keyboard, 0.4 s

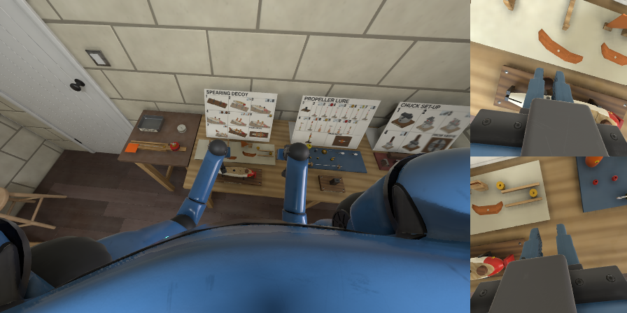R 244 706 391, 4 91 42, 99 0 -10, 25. L -71 742 422, -1 92 39, 100 0 2, 17. Camera 863, 0 87 49, 100 0 0

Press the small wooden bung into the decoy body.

L> d52 f4 s51 e3 x17
